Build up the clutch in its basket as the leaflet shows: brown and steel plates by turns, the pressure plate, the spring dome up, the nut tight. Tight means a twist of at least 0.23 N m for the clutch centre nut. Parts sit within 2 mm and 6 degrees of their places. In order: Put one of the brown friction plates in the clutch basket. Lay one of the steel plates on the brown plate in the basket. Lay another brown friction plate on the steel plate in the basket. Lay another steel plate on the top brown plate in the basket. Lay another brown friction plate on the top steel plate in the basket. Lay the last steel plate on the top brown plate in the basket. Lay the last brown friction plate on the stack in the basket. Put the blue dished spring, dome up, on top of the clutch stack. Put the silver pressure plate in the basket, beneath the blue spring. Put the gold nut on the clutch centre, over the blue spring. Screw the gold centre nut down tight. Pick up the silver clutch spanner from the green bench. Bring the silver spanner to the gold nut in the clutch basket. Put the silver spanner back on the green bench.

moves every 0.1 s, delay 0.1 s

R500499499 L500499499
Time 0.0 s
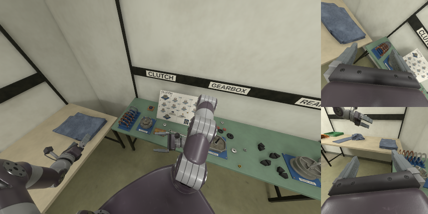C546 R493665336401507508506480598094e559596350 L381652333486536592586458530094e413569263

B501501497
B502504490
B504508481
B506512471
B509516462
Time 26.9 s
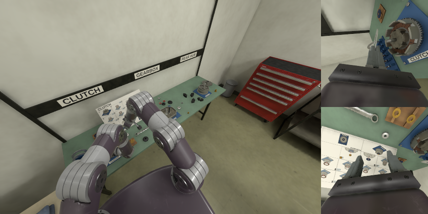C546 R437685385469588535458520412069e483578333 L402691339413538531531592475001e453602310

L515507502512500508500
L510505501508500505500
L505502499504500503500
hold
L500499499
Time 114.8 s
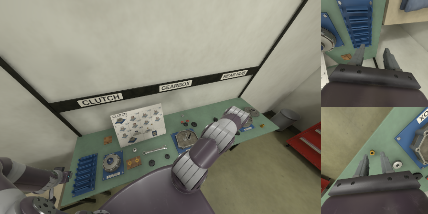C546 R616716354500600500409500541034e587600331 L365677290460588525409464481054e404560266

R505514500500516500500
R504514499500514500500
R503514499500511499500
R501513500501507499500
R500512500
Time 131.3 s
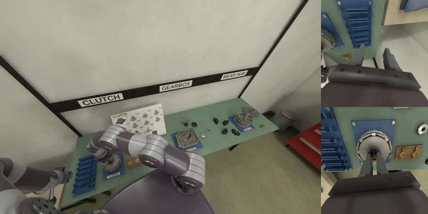C546 R410705321500600500593500537016e458599305 L366678290460588525409464481054e405561266

R501499499501553500500
R501499499501554500500
R501499499501554500500
R501499499501555500500
R501499499501554500500
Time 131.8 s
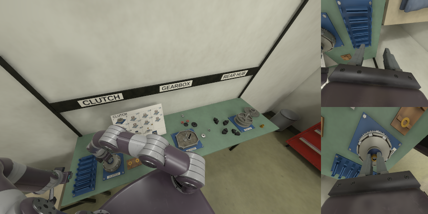C546 R410705321500600500582500443016e458599305 L366678290460588525409464481054e405561266

R501499499500554500500
R501499499500554500500
R501499499501554500500
R501499499501554500500
R501499499500554500500
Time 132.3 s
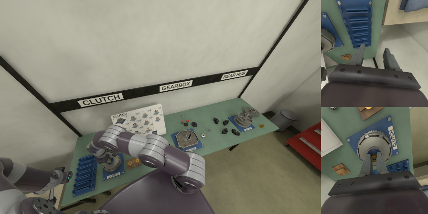C546 R410705321500600501495501400016e458599305 L366678290460588525409464481054e405561266

R501499499500554500500
R501499499501555500500
R501499499501554500500
R501499499501554500500
R501499499501554500500
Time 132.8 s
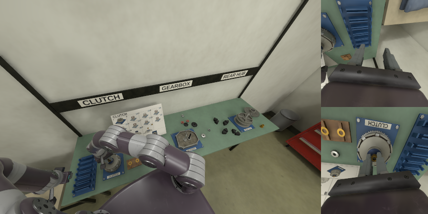C546 R410705321500600500409500460016e458599305 L366678290460588525409464481054e405561266

R501499499501554500500
R501499499500554500500
R501499499500555500500
R501499499501554500500
R501499499501554500500
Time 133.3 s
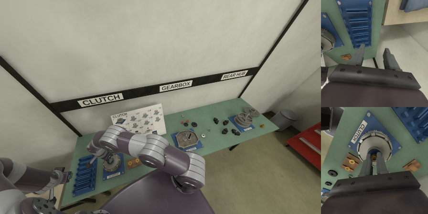C546 R410705321500600500417500556016e458599305 L366678290460588525409464481054e405561266

R501499499501554500500
R501499499501554500500
R501499499501555500500
R501499499501542500500
R501499499500520500500
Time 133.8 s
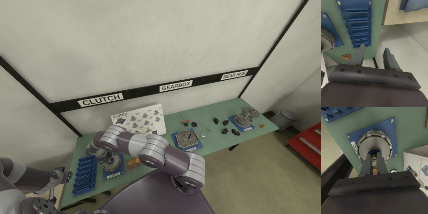C546 R410705321500600500491500600016e458599305 L366678290460588525409464481054e405561266

hold
hold
R501499499500500500510
hold
hold
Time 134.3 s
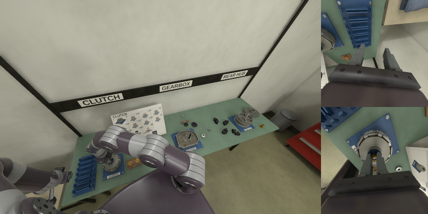C546 R410705321500600500501500600026e458599305 L366678290460588525409464481054e405561266

hold
R501499500500496500500
R501499500500478500500
R501499500499458500500
R502499500499447501500
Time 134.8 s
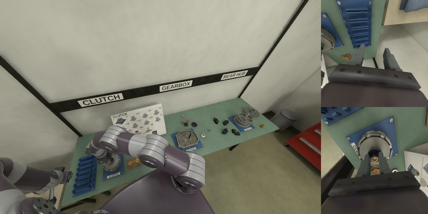C546 R410705321500600500479500598026e458599305 L366678290460588525409464481054e405561266

R502499500499446501500
R502499499500446500500
R501499499500446500500
R501499500499446500500
R501499500499446500500
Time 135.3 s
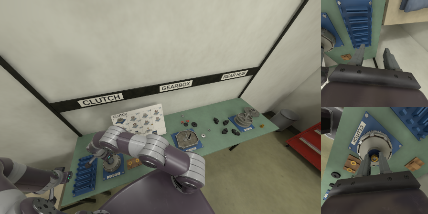C546 R410705321500600501406500534026e458599305 L366678290460588525409464481054e405561266

R501499500499446500500
R502499499499446500500
R502499499499446500500
R501499500499446501500
R501499500499446501500
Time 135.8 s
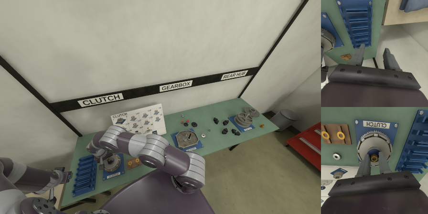C546 R410705321500600500421500439026e458599305 L366678290460588525409464481054e405561266

R502499500500446500500
R501499499500445500500
R501499499499446500500
R501499500499447500500
R502499500500446500500
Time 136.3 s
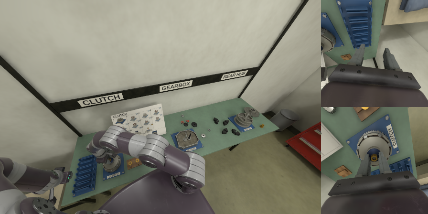C546 R410705321500600500509500400026e458599305 L366678290460588525409464481054e405561266

R502499500500445501500
R501499499499445501500
R501499499499446500500
R501499500500447500500
R501499500500446500500
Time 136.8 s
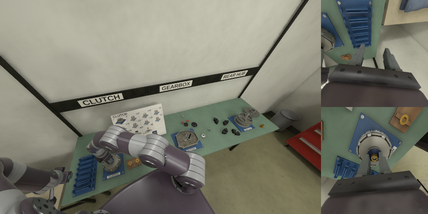C546 R410705321500600500593500463026e458599305 L366678290460588525409464481054e405561266

R501499500499446500500
R502499499499446500500
R501499500499449501500
R501499500500468501500
R501499500500489500500
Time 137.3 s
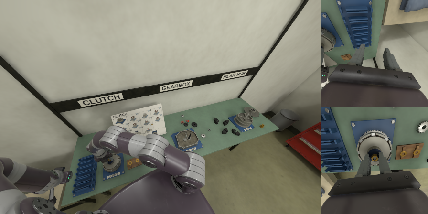C546 R410705321500600500589500546026e458599305 L366678290460588525409464481054e405561266

R501499499500498500500
hold
Re498496500
R502499500500501500474
hold
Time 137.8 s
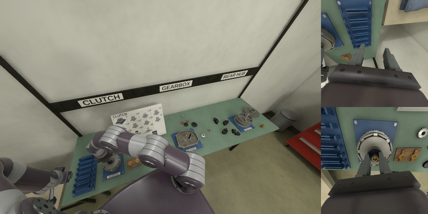C546 R410705321500600500587500550024e458599305 L366678290460588525409464481054e405561266

R501499499
hold
R501499499500503501500
R501499499500522500500
R501499499500542500500
R501499499501552500500
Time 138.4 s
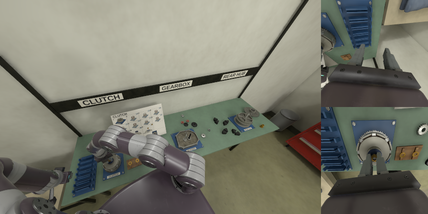C546 R410705321500600500593500537016e458599305 L366678290460588525409464481054e405561266

R501499499501555500500
R501499499501555500500
R501499499501554500500
R501499499501554500500
R501499499501554500500
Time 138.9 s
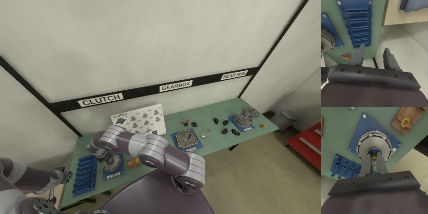C546 R410705321500600500582500443016e458599305 L366678290460588525409464481054e405561266

R501499499501554500500
R501499499501555500500
R501499499500554500500
R501499499500554500500
R501499499501554500500
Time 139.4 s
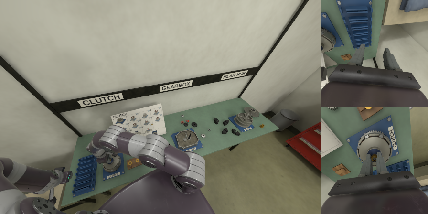C546 R411705321500600500486500401016e458599305 L366678290460588525409464481054e405561266

R501499499501554500500
R501499499501554500500
R501499499501554500500
R501499499501554500500
R501499499501555500500
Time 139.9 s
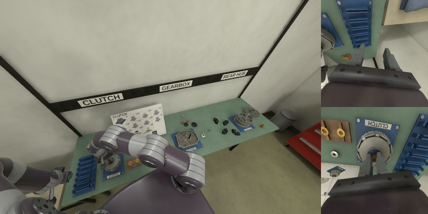C546 R411705321500600500413500450016e458599305 L366678290460588525409464481054e405561266

R501499499501554500500
R501499499501554500500
R501499499501554500500
R501499499501554500500
R501499499501553500500
